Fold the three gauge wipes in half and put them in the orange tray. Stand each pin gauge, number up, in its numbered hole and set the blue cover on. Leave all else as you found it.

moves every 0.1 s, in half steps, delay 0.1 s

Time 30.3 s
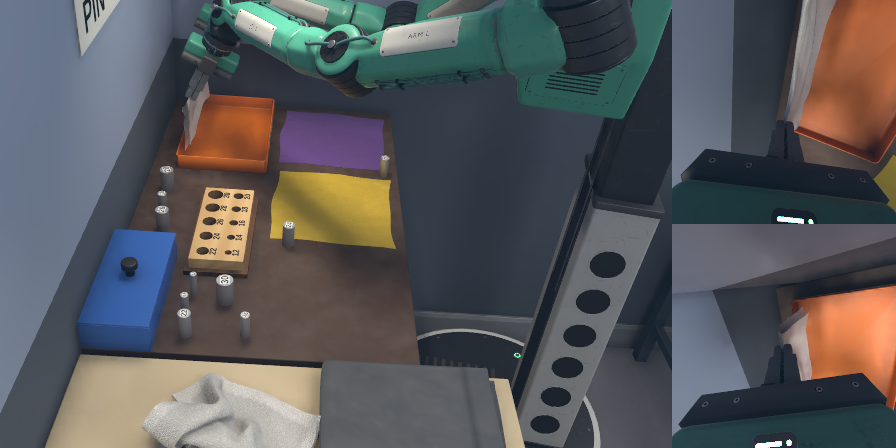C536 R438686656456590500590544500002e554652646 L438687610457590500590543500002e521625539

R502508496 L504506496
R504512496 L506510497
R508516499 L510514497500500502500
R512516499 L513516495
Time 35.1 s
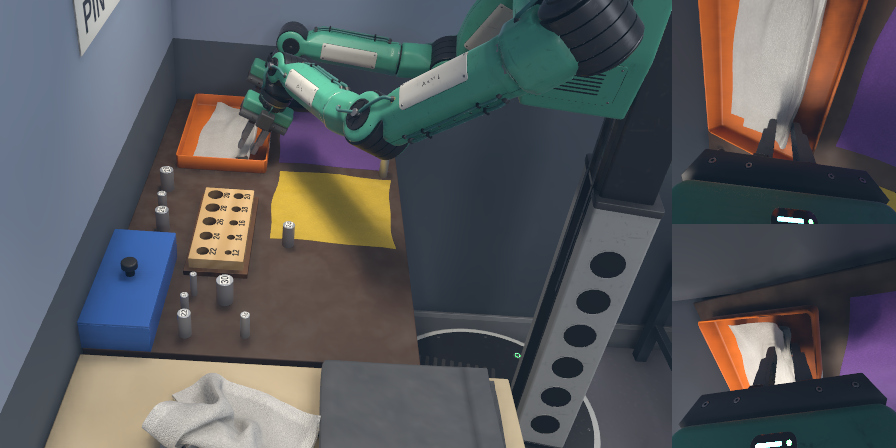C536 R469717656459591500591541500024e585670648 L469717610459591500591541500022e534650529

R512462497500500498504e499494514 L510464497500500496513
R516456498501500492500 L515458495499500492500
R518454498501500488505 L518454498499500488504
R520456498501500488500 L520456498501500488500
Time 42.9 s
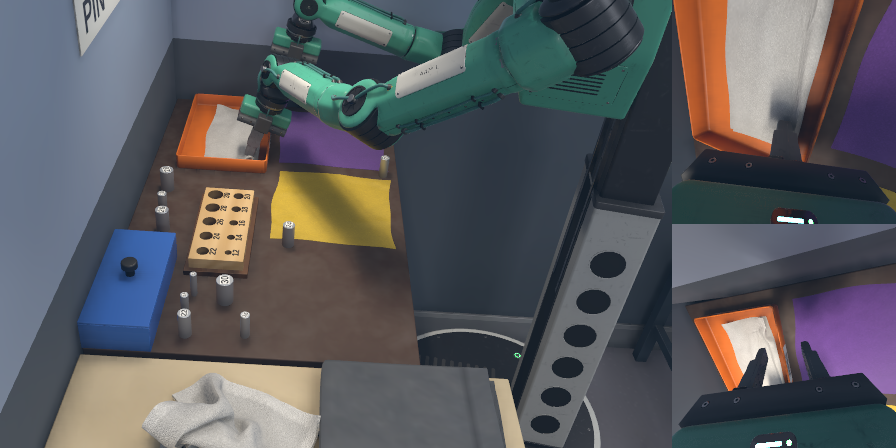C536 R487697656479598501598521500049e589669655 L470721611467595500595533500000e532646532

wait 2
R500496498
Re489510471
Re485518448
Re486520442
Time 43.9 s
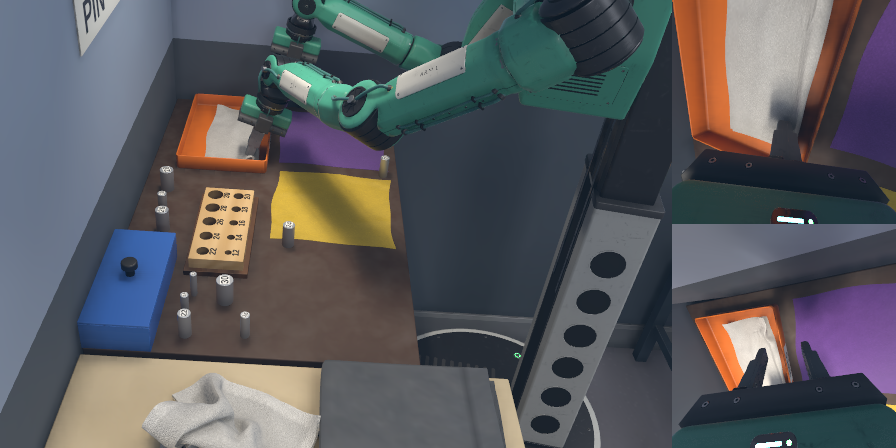C536 R487697656479598500598521500049e587673644 L470721611467595500595533500000e532647532

hold
L504500496
L504496496500500500510
R502498498500500498500 L504488496500500500507
L504480496500500500506
R504496498 L504474496
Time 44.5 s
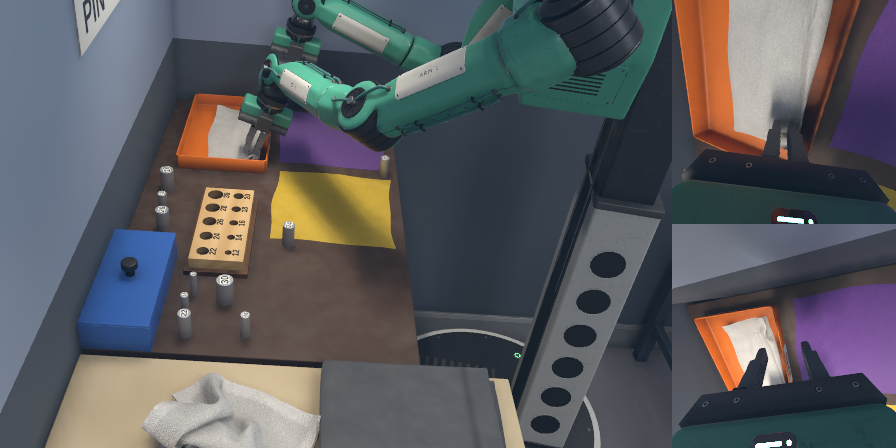C536 R487697656480598500598520500049e587672644 L470720611468595499595532500005e532647531

R508498501498500498500 L504466496502500500510
R510498501 L508462499502500498500
R512498501500500496500 L514460497500500496508
R518500500 L524458498499500494500
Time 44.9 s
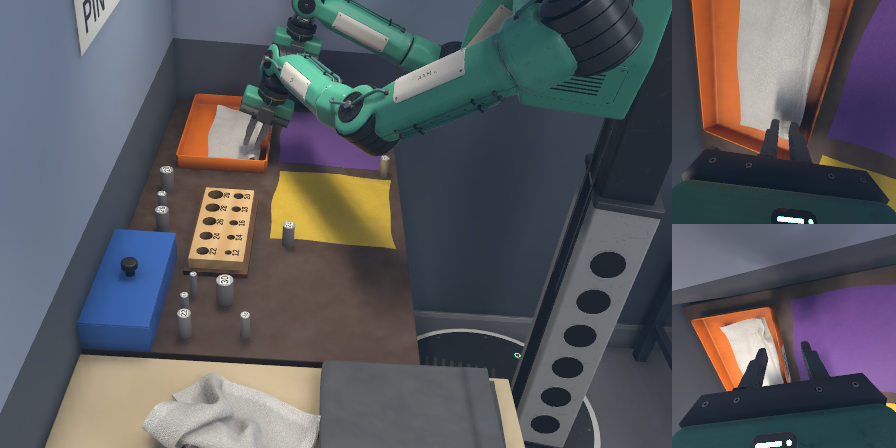C536 R489697656481598500598519500049e587672645 L472713611468595500595532500024e530647528

R524502500500500496500 L534456500499500494509
R530502501500500496500 L544458501501500492500
R532502501500500496500 L550464501501500490507
R534506501500500496500 L550476501499500490500
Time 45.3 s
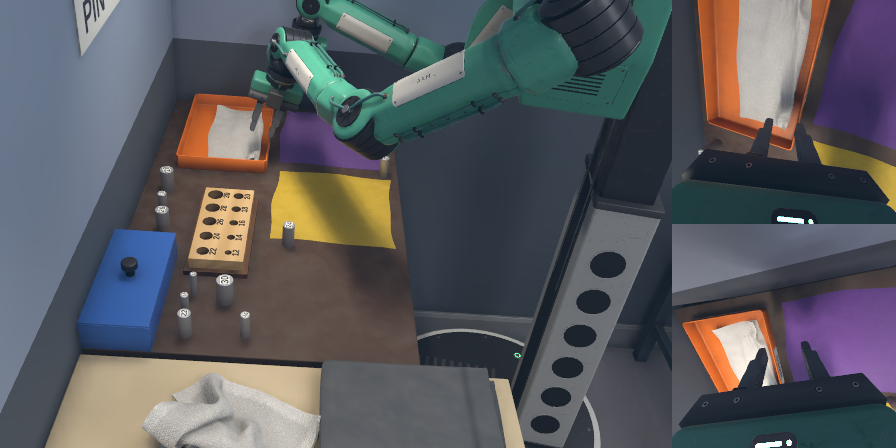C536 R494697657484599500599516500049e591674646 L479704611474596500596526500040e530649525

R534506501501500494500 L550486501499500492500
R534508503501500494500 L554494502499500490500
R534508501499500494500 L556500502499500490505
R534508501499502494500 L558504502501500490500
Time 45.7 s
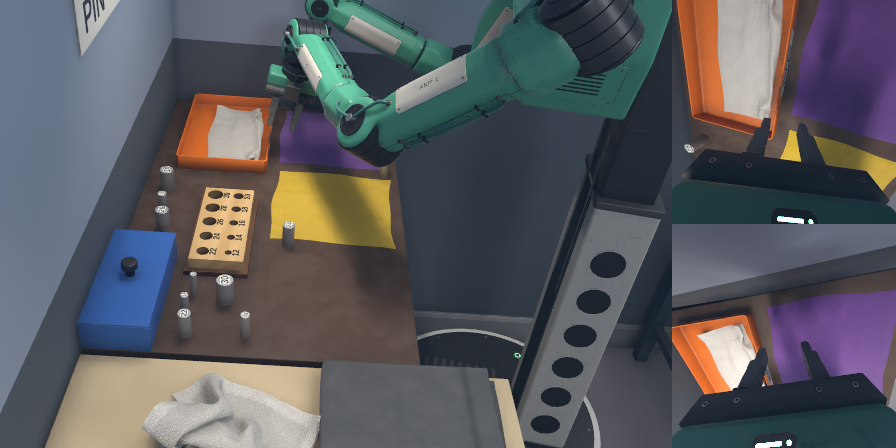C536 R501699658488599500599512500049e596675646 L490702612481598500598519500045e533652525

R536512504501502494500 L560508502501502488503
R536514504501500492500 L560510502499502488500
R534514501501500492500 L558510502499500490500
R532516501501502494500 L552512501499500490500
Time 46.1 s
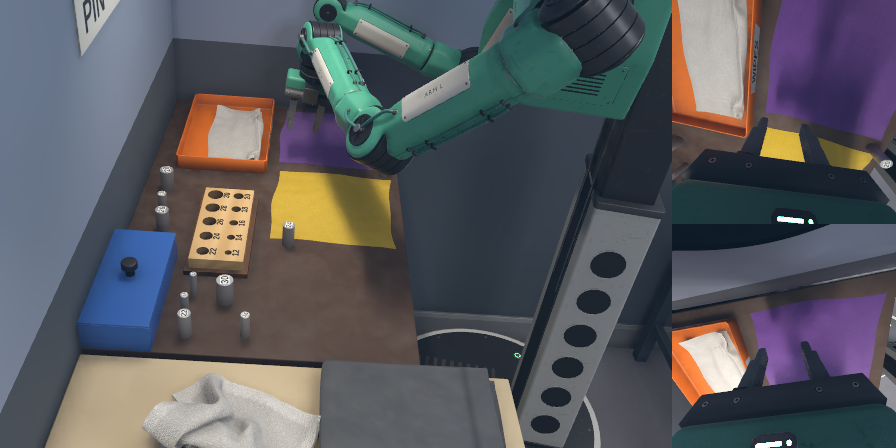C536 R508702659493600500600507499049e601676647 L503704613488599500599512499048e538656525

R530520501501502494500 L546514501501502490500
R528524499 L538520500501502490500
R524528498500500496500 L532526499501500492503e510506501
R520532500500500496500 L528532501
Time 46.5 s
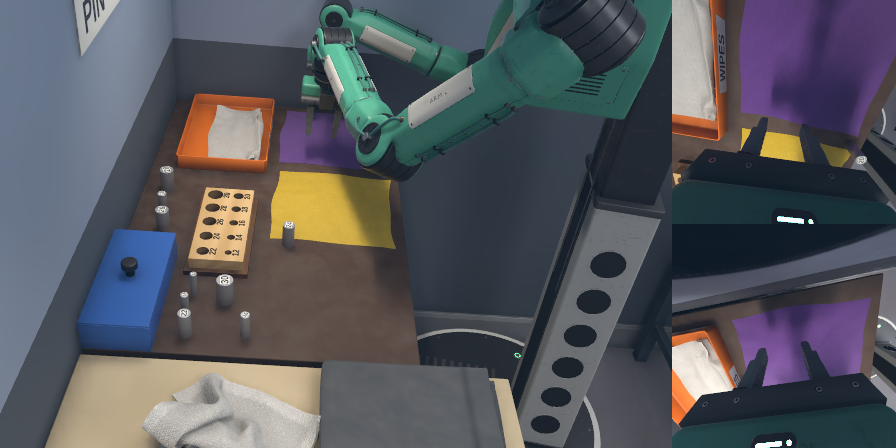C536 R514707659497600500600503498049e606677646 L512708614496600500600504499048e541659525

R518536500500500496500 L522536500500500496500
R514534499 L518538500500500496500
R512532499500500498500 L514534499500500496500
R510526497 L512528499
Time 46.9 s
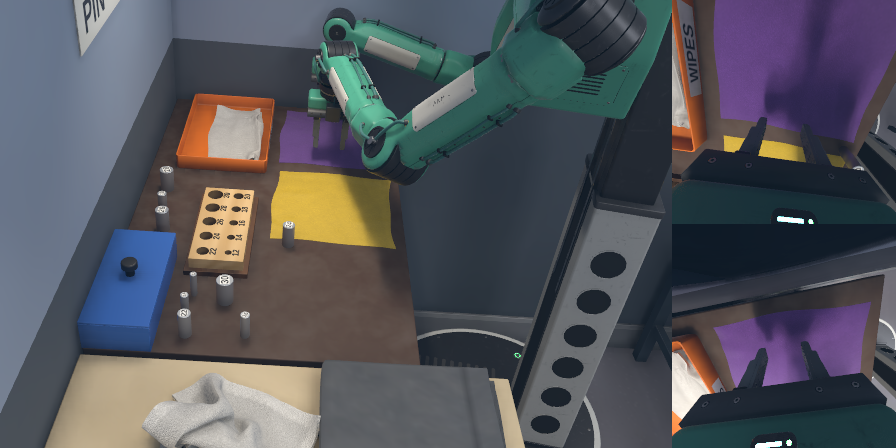C536 R517714660499600500600501498049e608677645 L516715614498600500600502499051e544660525

R506520497 L508522499500500498500
R504512498 L504514498
R504506498 L502508498
R502502498500500500500e497498508
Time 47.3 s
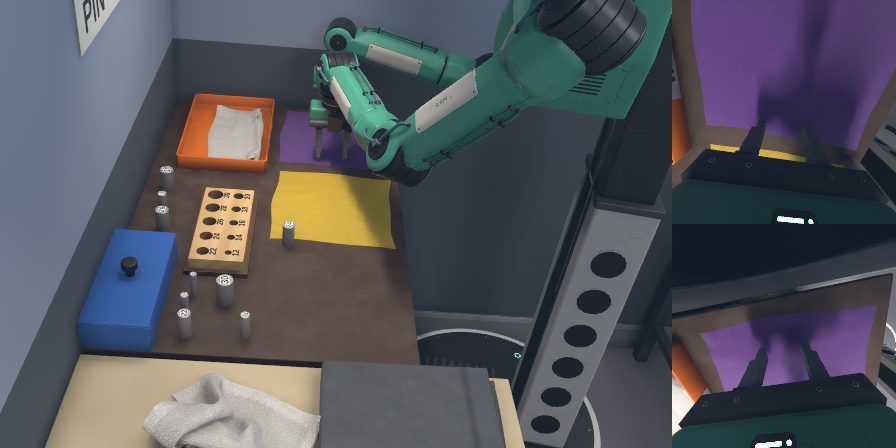C536 R518720660500600500600500498049e610678645 L518721614500600500600500499051e545661526

hold
hold
hold
R502502498 L502500498
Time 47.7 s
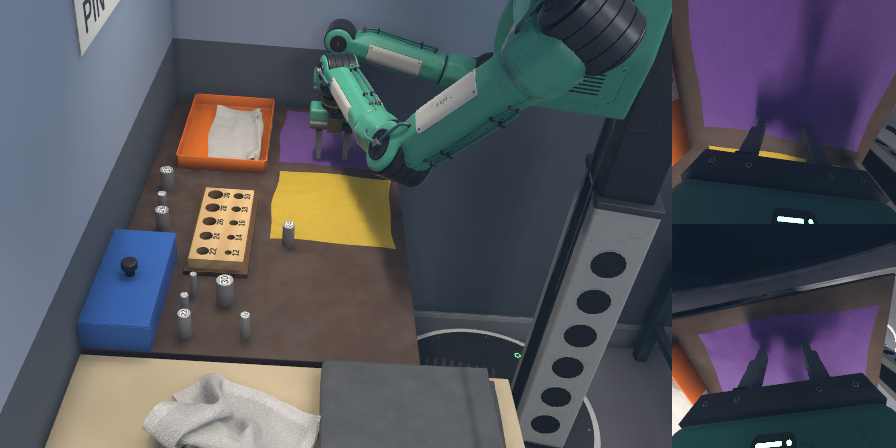C536 R518720660500600500600500498049e610677645 L518721614500600500600500499051e546661526

R502508498 L502504498
R502510498 L502508498
R502508498 L502506498
R502506498 L502504498
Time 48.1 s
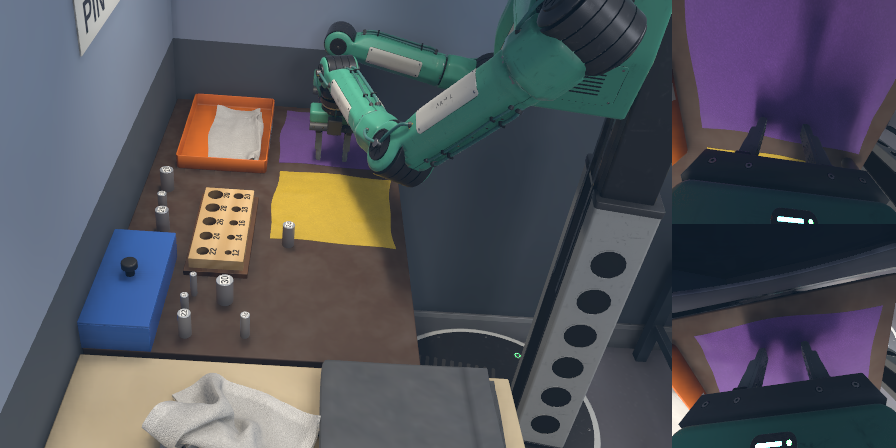C536 R519722660500600500600500498049e611677645 L518723614500600500600500499051e546661526

R502506498 L502504498
L500506498
R502504498 L500506498500500500497
L500506498500500500490
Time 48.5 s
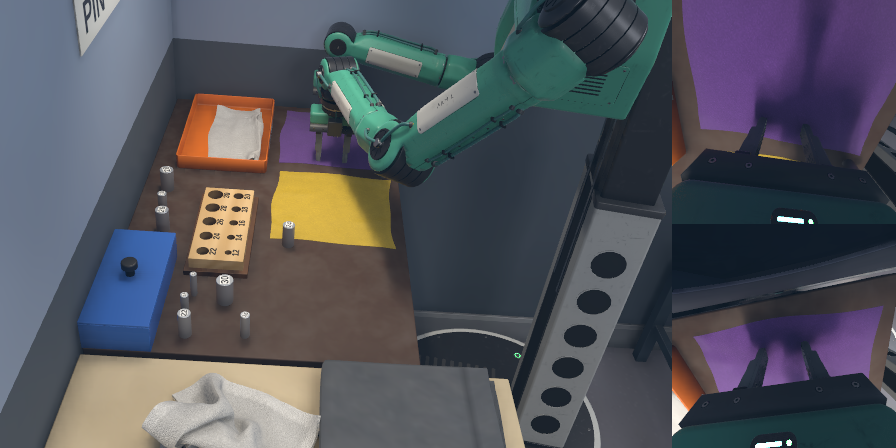C536 R519722660500600500600500498049e610677645 L518723614499600500600501499049e546661526

L500506498500500498505
L500506496500500498509
hold
hold
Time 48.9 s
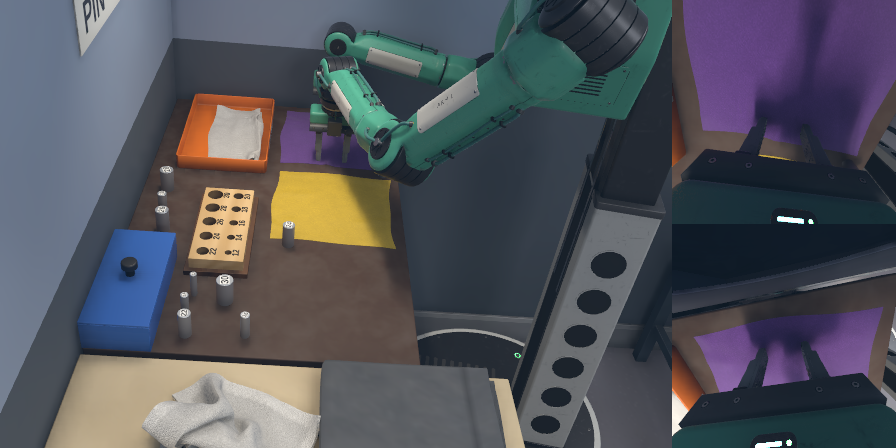C536 R519722660500600500600500498049e610677645 L518723614500600500600500499050e546661526

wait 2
R502504498500500500495 L500506496500500500495
hold
L502504496
hold
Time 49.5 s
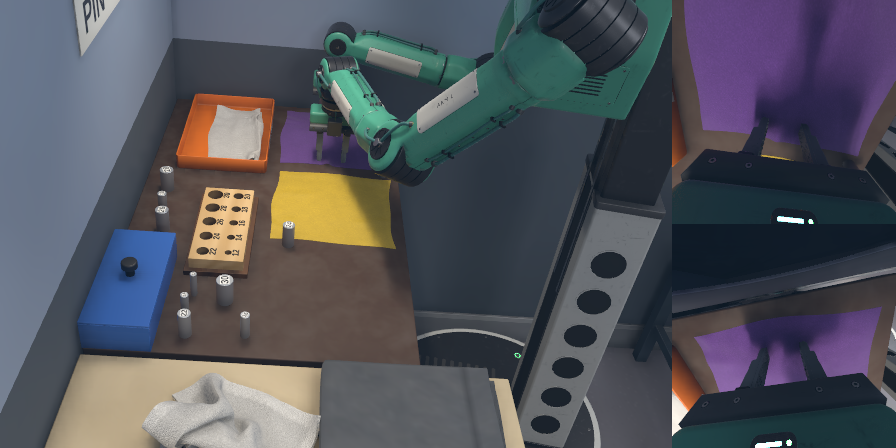C536 R519722660500600500600500498045e610677645 L518723614499600500600501498046e546661526

R500502498500500500494 L502504496500500498494
hold
L502506496
R502504498
R502504498500500500494 L502504496500498500494
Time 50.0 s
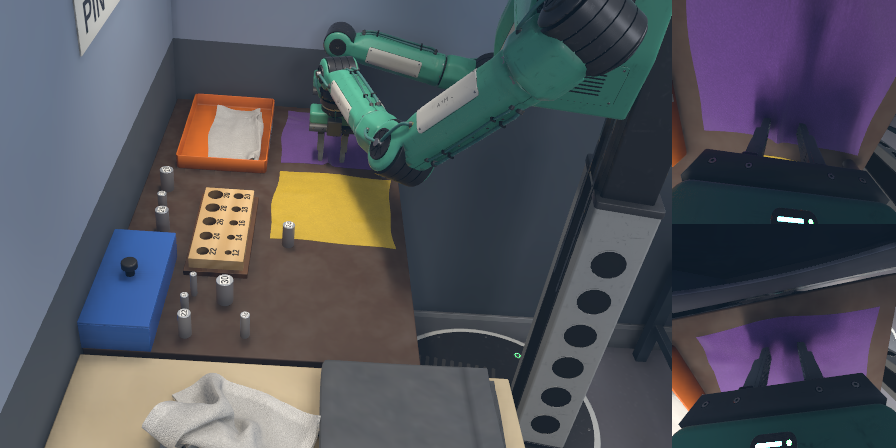C536 R518722660500600500600500498039e610677645 L518723614500600500600500498040e546661526

hold
L502506496
hold
R500502498500500500494 L502506496500500498495
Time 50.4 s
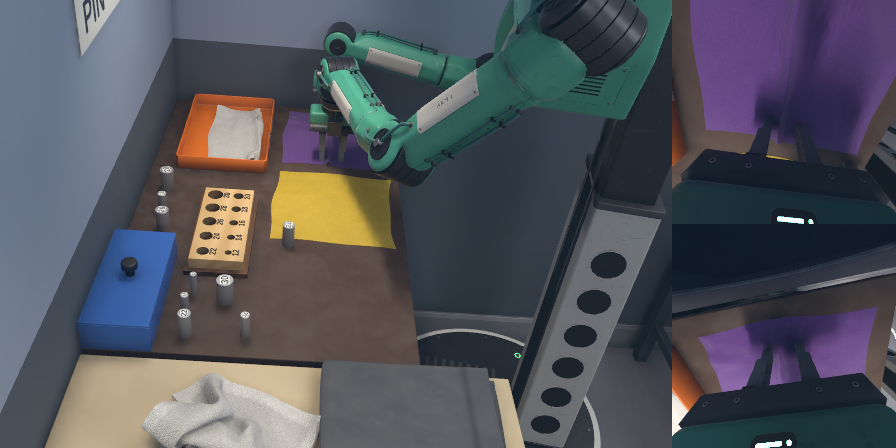C536 R519722660500600500600500498034e610677645 L518723614499600500600501499034e546661526

L502504496
R502504498 L502504496500500500497
hold
R502504498500500500494 L502506496500500498496
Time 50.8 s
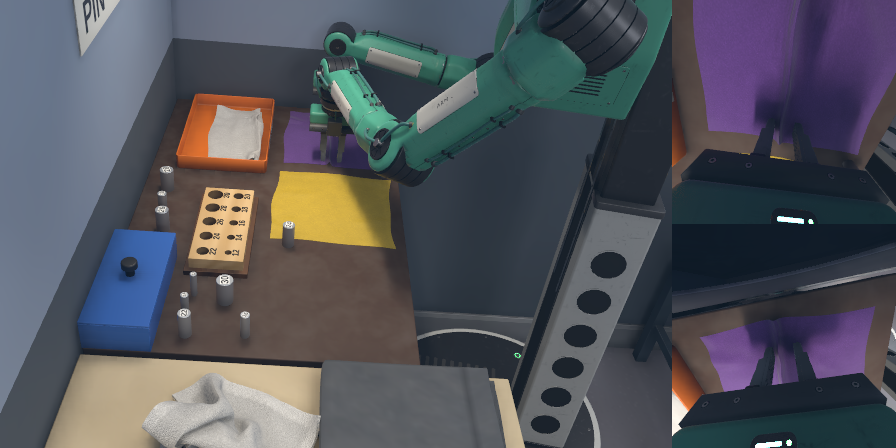C536 R519722660500600500600500498028e610677645 L518723614499600500600501499027e546661526

hold
R500502498 L502506496500500500497
hold
R502504498500500500495 L502504496500500498496
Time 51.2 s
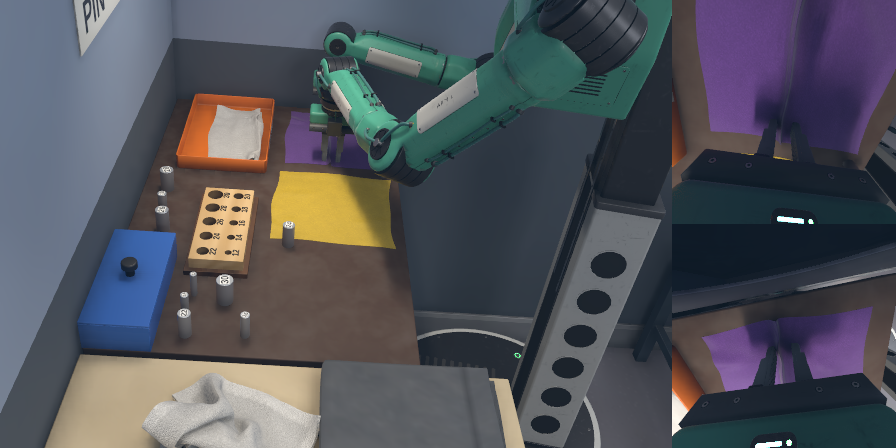C536 R518722660500600500600500498022e610677645 L518723614499600500600501498021e546661526

hold
R502504498500500500497
L502506496
R502504498500500500496 L502506496500498500494
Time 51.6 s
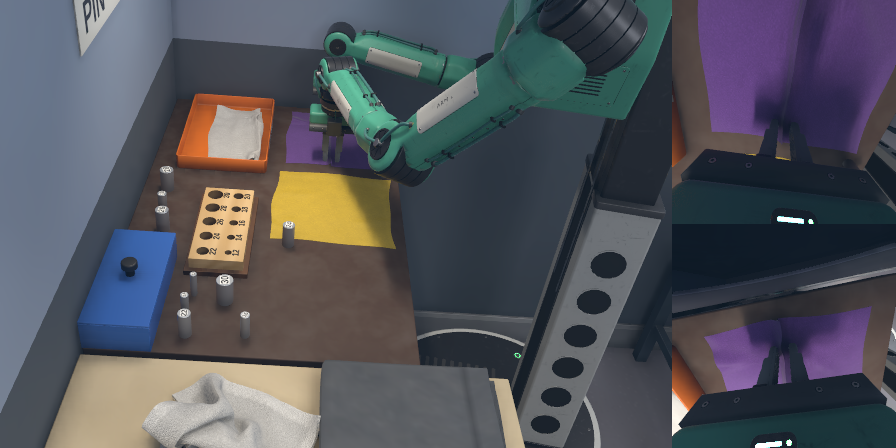C536 R519722660500600500600500498015e610677645 L518723614500600500600500498018e546661526

hold
hold
hold
R502502498500500500496 L502504496500500500497
L502504496500500500497
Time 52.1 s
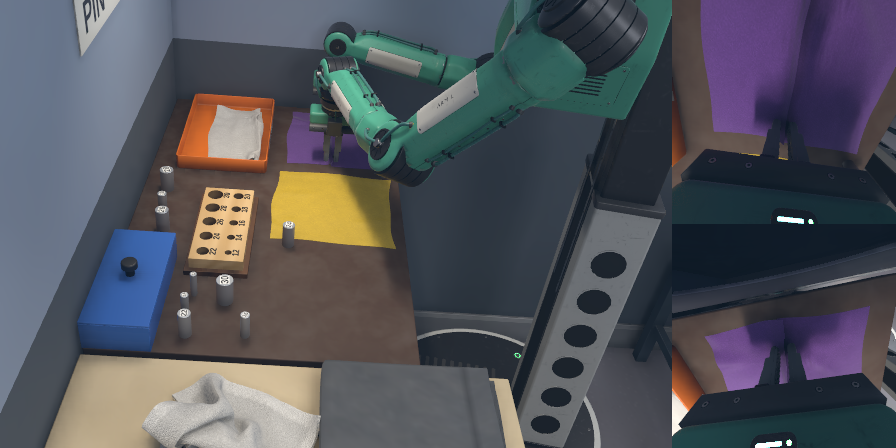C536 R518722660500600500600500498007e610677645 L518723614500600500600500499008e546661526

R502504498500500500497 L502506496500500498497
hold
hold
L502504496
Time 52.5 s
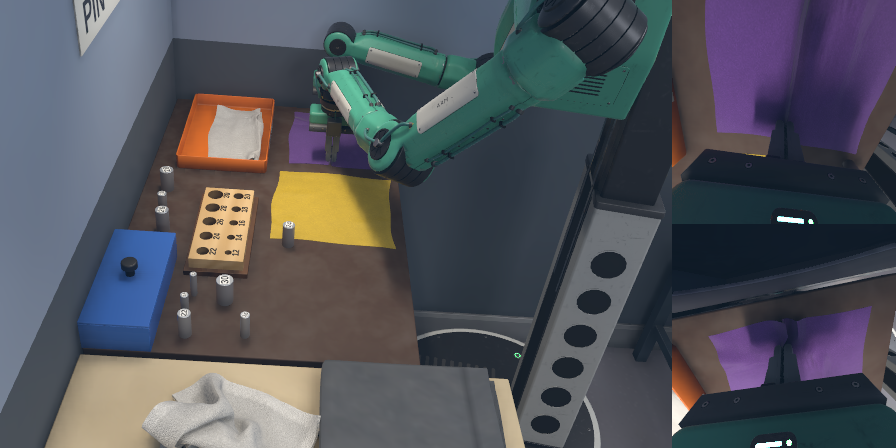C536 R518722660500600500600500498002e610677645 L518723614500600500600500499003e546661526

hold
hold
L502506496
hold
hold
L502504496
hold
hold
L502506496
R502502498
hold
R502504498 L502504496
hold
hold
hold
L502506496
hold
hold
hold
L502504496
hold
R502502498
L502506496
R502504498
hold
L502504496
hold
hold
L502506496
R502502498
hold
R502504498
L502504496
hold
hold
L502506496
hold
hold
L502504496
hold
hold
R502502498 L502506496
hold
R502504498
L502504496
hold
hold
L502506496
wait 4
R502500498 L502502496
R502496498 L502500496500500500500
R504490498 L504492496500500502500
R504482498500500502500 L505484494
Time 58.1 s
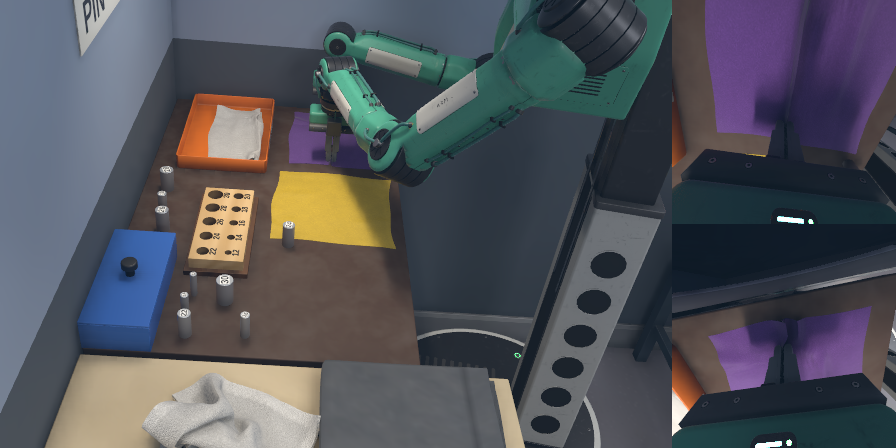C536 R518722660500600500600500498002e610678645 L517723614500600500600500499003e546661526

R502474496500500504500 L502474496500500502500
R502466496500500504500 L500468496500500504500
R500462498500500504500 L502462498500500504500
R500458500502500504500 L502458498500500504500
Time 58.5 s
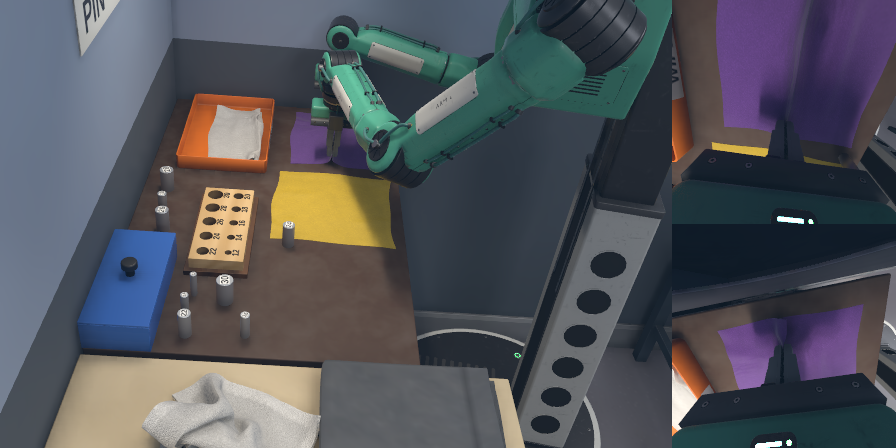C536 R519717660498600500600502498002e611678645 L518719614498600500600502499003e545661525

R500456500502500504500 L500454498500500504500
R500454498499500506500 L500454498499500506500
R500454498499500506500 L500454496499500506500
R500454498499500506500 L500454496499500506500
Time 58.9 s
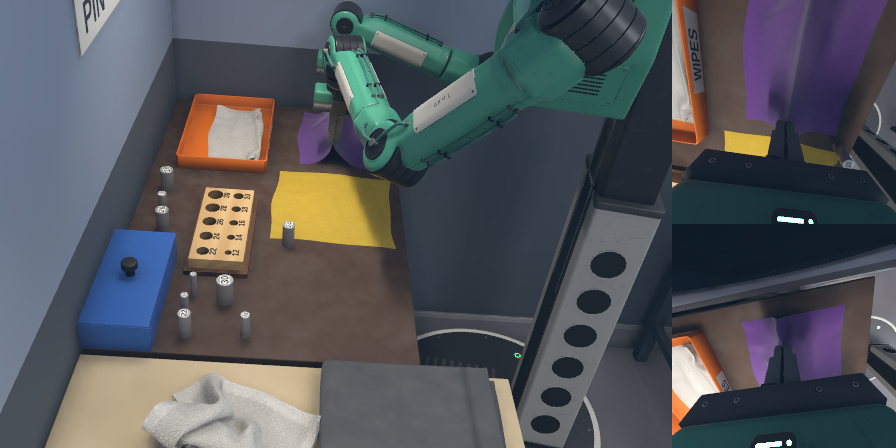C536 R518707660494600499600506498002e611677646 L518708614494600500600506499003e543660524

R498452498501498508500 L498454496499500508500
R496452498501498510500 L496454498501498510500
R496452498501500512500 L496452496501498512500
R494452497501500512500 L494452495499498512500
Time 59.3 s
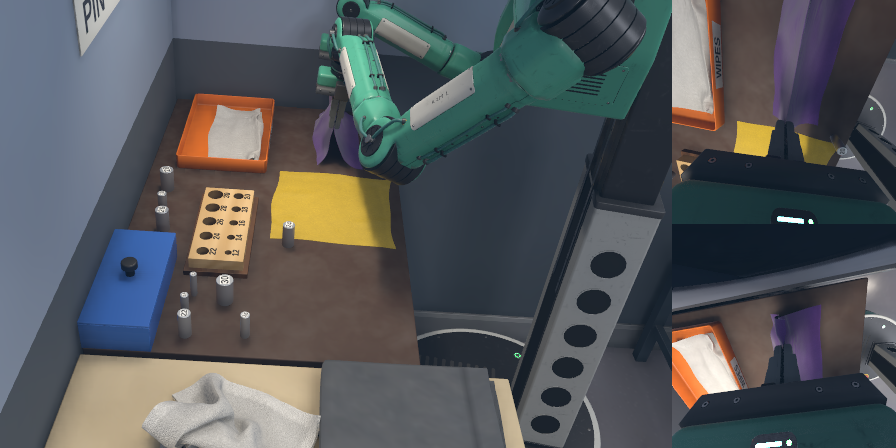C536 R518698660488599500599512499002e611677647 L517700614489599500599511499003e542659524

R492454495501498510500 L494456495499498512500
R490458497501498510500e491494509 L494460495501500510500
R486462497499500510500e489496509 L490462495501500510500
R482464496499500510500 L484464494499500510500
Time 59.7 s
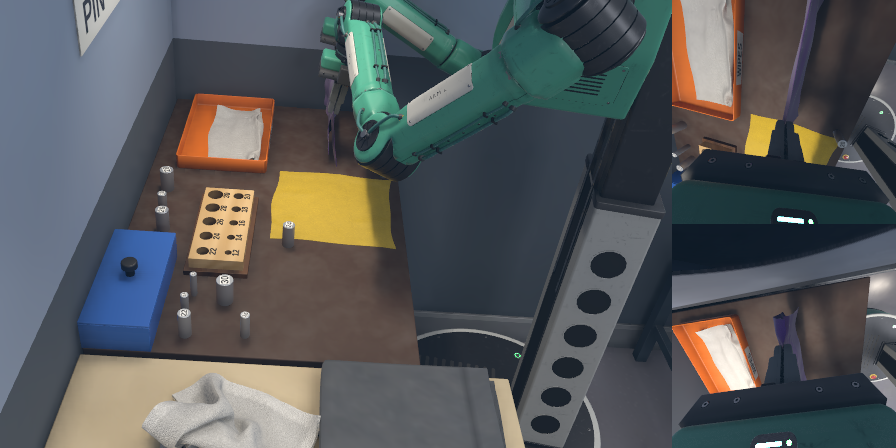C536 R516689659480598500598520500002e610676648 L516690614480598500598520500003e539657524

R474466495501500508500 L477468494499500508500
R468470495501500508500 L469472493499500508500
R467474493501500508500 L467476493499500508500
R468480495499500506500 L469478493499500506500
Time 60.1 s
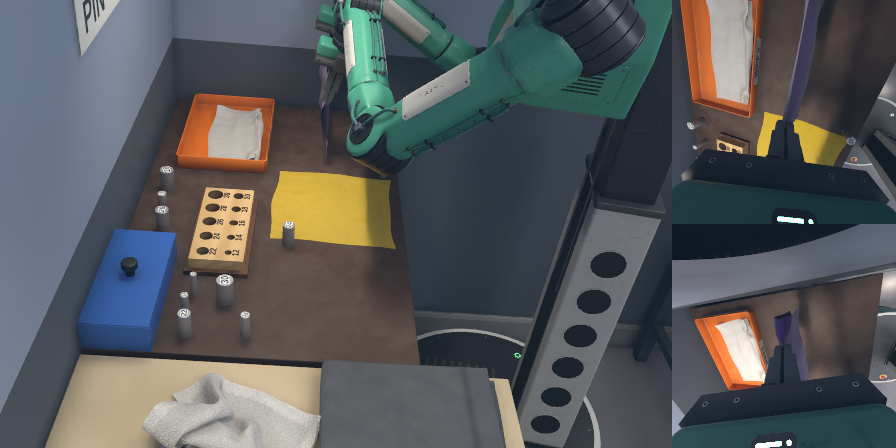C536 R509681659473596500596527500002e603676648 L510683613473596500596527500003e535654524

R474482495499500506500 L474482495499500506500
R480486496 L480488496
R486490497502500504500 L486492495
R492494497 L492494495502500502500
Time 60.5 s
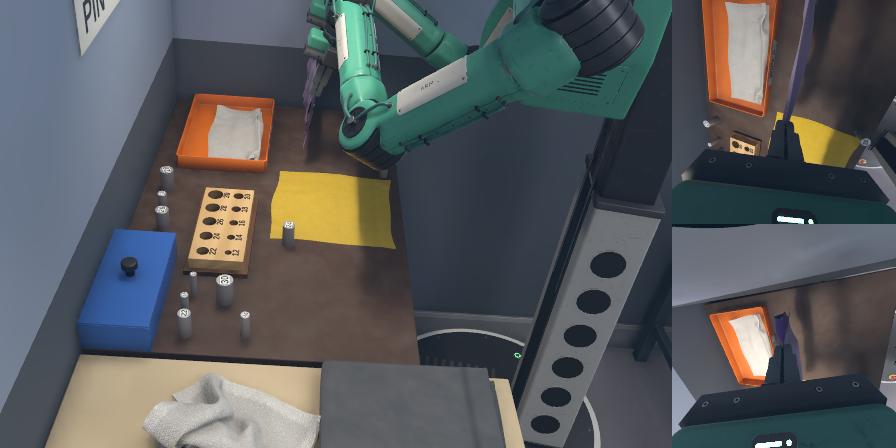C536 R504678658470595499595530500002e599675648 L504680612470595499595530500003e532651524

L496496496
hold
hold
L502498498
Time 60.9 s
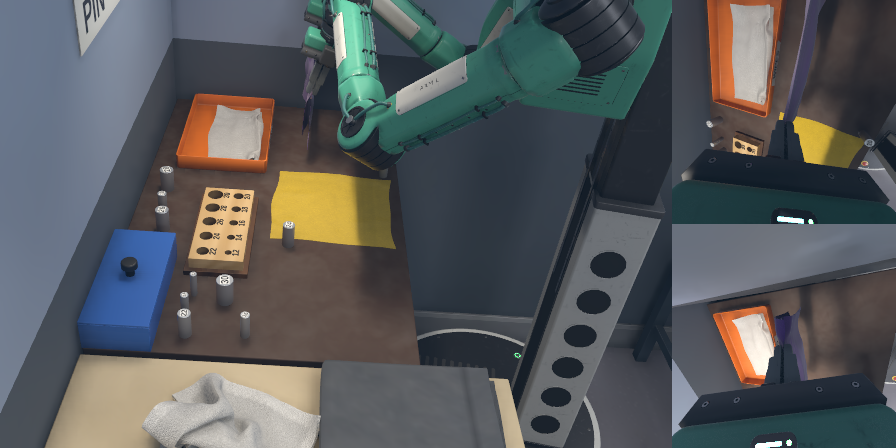C536 R503678658469595500595531500002e599675648 L503680612469595500595531500003e532651523

hold
hold
hold
hold
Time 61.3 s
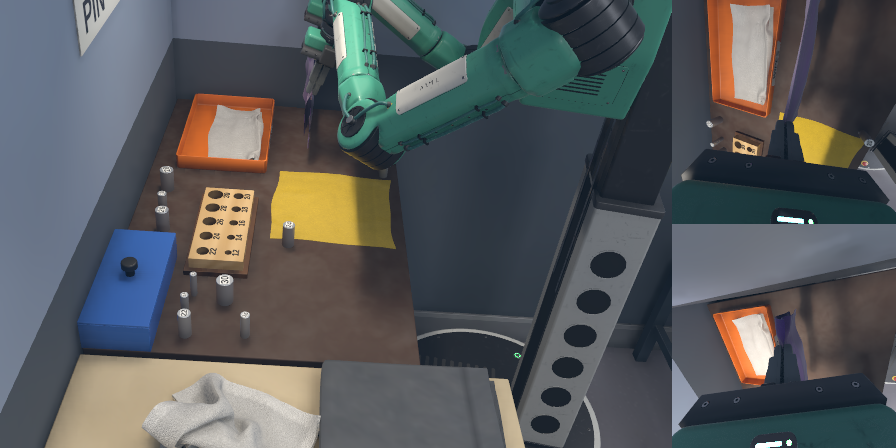C536 R503678658469595500595531500002e599675648 L503680612469595500595531500003e532651524

hold
hold
hold
R498498498 L498498496
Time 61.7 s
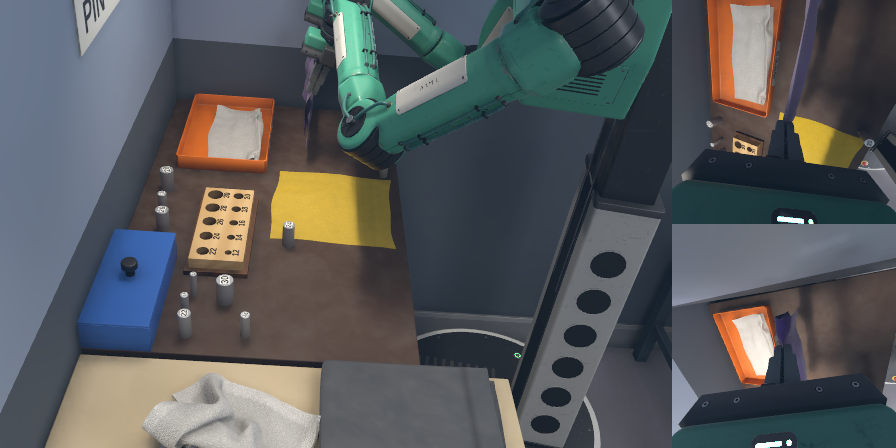C536 R503678658469595500595531500002e599675648 L503680612469595500595531500003e532651524

R492496497 L492496495
R484494496500500502500 L484494496500500502500
R476492496 L478494496500500504500
R468492495502500504500 L470492495
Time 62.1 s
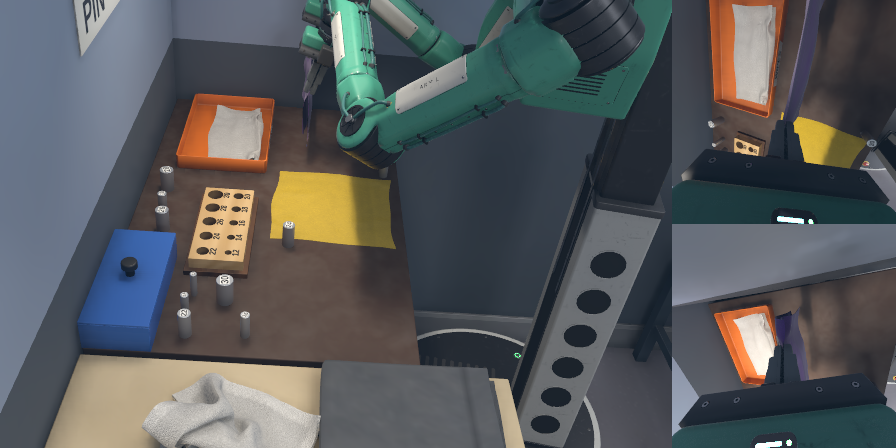C536 R501678658469595499595531500002e596674647 L501679612469595500595531500003e531650523

R460492494502500504500 L460492494500500504500
R452492493499500506500 L452490493499500506500
R446492492499500506500 L446490492499500506500
R443492492501500506500 L443492492499498506500
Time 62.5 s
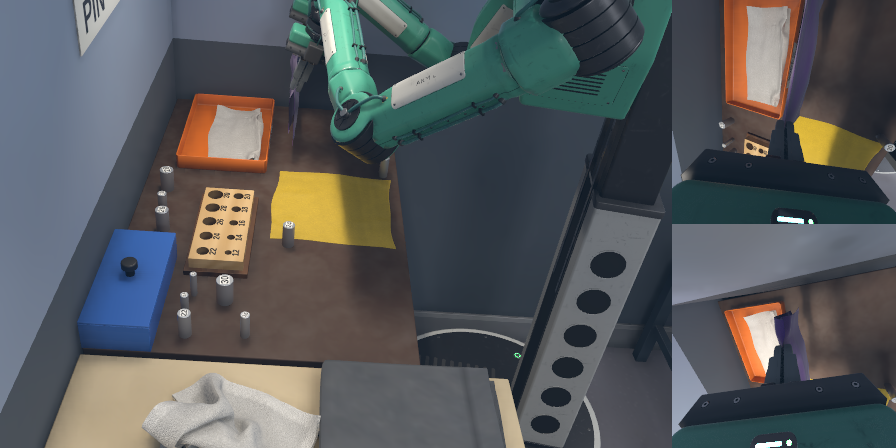C536 R491677657466594499594534500002e588672646 L491677611466594499594534500003e527647523

R442492494501500506500 L442492494501500506500
R442492494501500506500 L442492494501500506500
R443494492501500506500 L442492494501500506500
R440494494499500508500 L442494496499500506500
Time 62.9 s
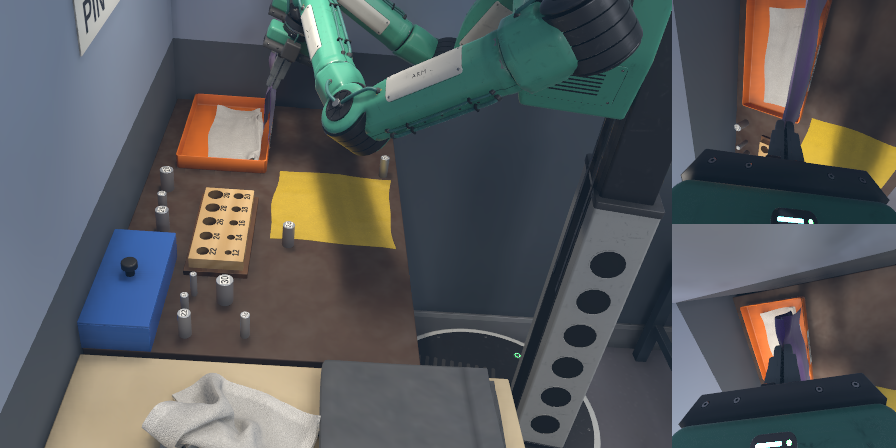C536 R478675656462593500593538500002e579669645 L478676610462592499592538500003e524643523

R440496494499500506500 L442496496499500506500
R440498494502500504500 L442498496
R440500494502500504500e456476497 L440500494502500504500
R442500494e458474498 L440500494502500504500
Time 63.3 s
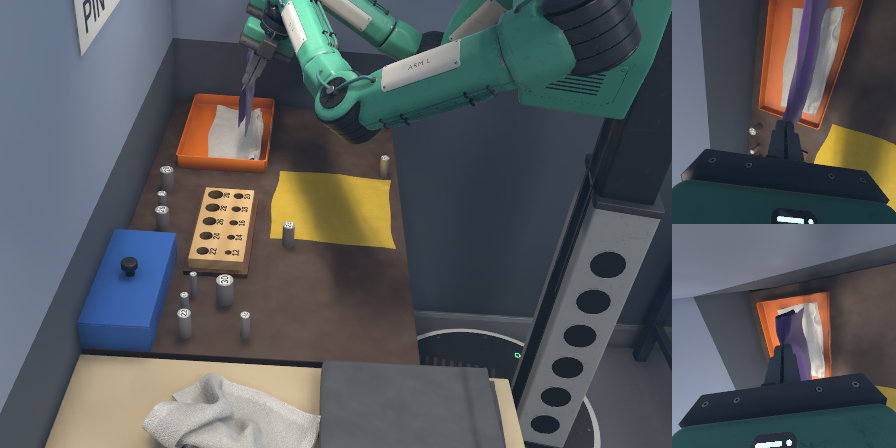C536 R465676655459591500591541500002e570665643 L465676610459591499591541500003e521638525

R442502494500500504500 L442502494
R442502494500500504500 L442504496500500504500
R444504496 L444506496
R446506498502500504500 L446506496
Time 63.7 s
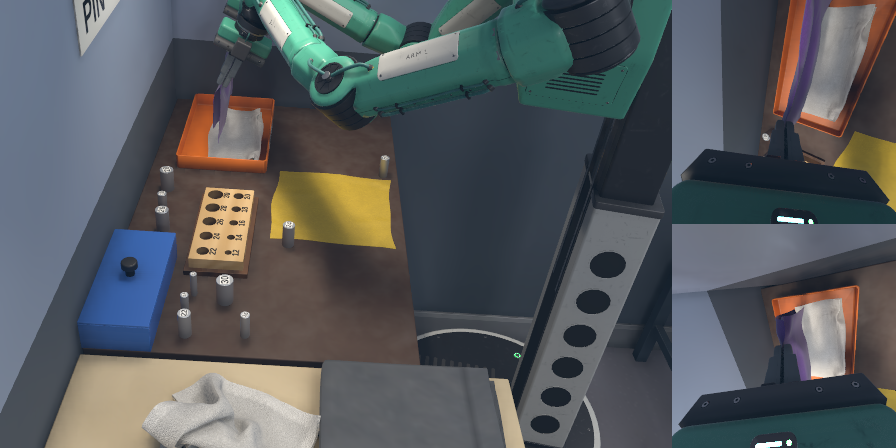C536 R452677654458591500591542500002e561659642 L452678609457590499590543500003e519632528

R450510497 L452510497502500502500
R458516496 L460514498
R466518497 L466520497
R474520497 L472520497
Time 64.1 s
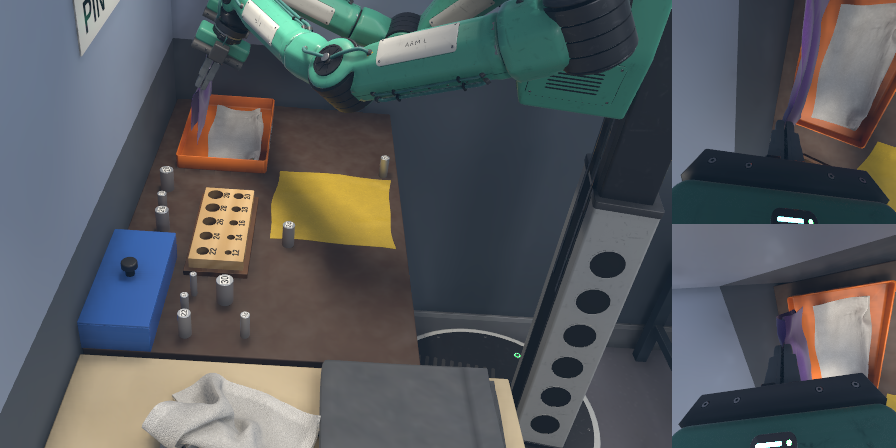C536 R441680654457590500590543500002e554654640 L441681609457590499590543500003e519627533

R480516498 L482516500
R488510499 L490510497
R494504497 L496504498
hold
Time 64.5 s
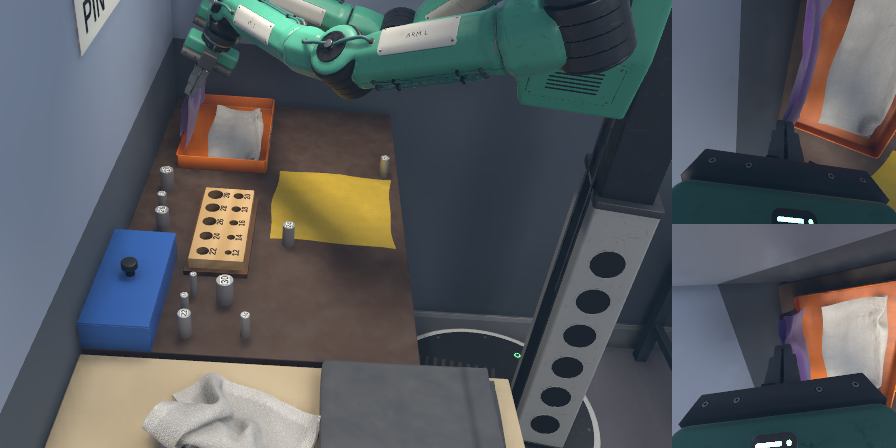C536 R437684654456590500590544500002e552653639 L437684609456590499590544500003e519625537

hold
L502496496
hold
hold
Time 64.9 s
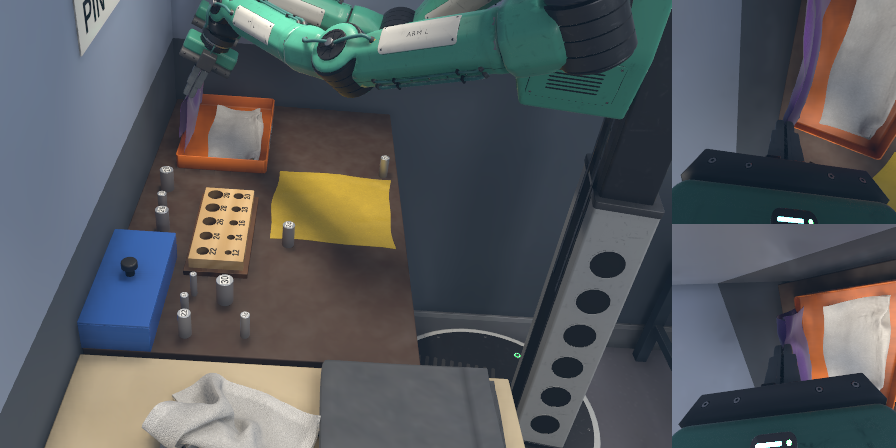C536 R437684654456590500590544501002e552652639 L437685609456590499590544500003e520624537

hold
hold
hold
R502498498 L504498496
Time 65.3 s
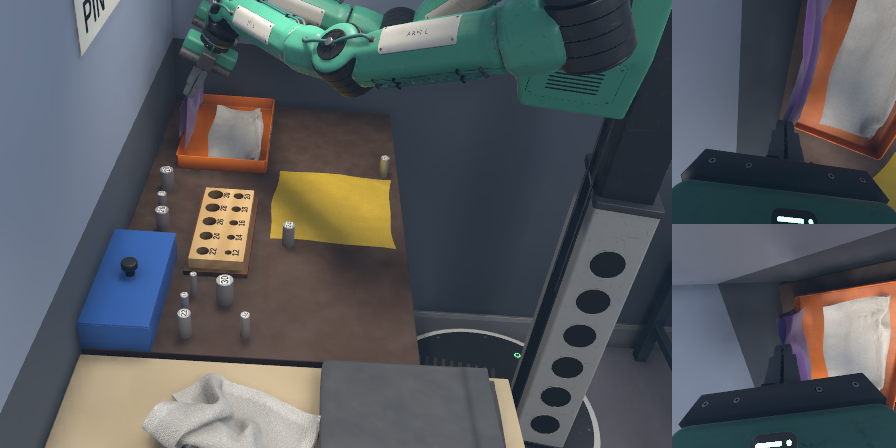C536 R437684654456590500590544501002e552652639 L437685609456590499590544500003e520624537

R504500498 L505502494
R506504499 L507506495
R508508497 L511508495
R512512497 L512512497
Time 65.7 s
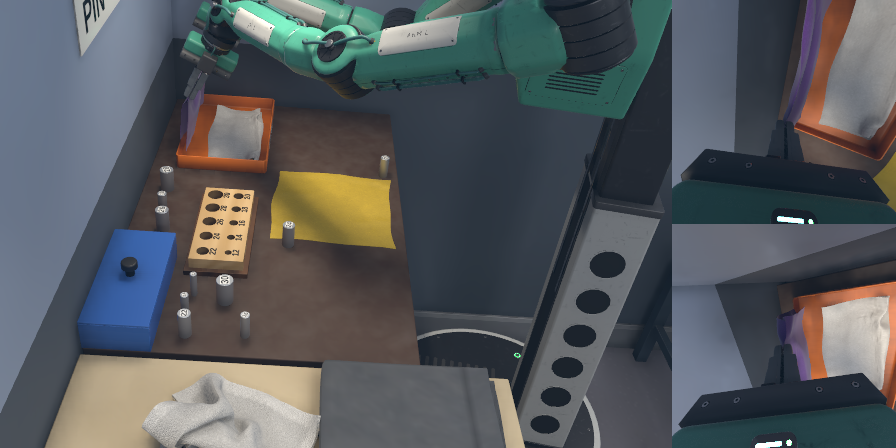C536 R437686654456590500590544501002e553653639 L438686609456590499590544500003e520626537

R514514497498502500500 L515516495502500500500
R514518497 L517520496
R514522497 L515524495
R514524497 L514526497
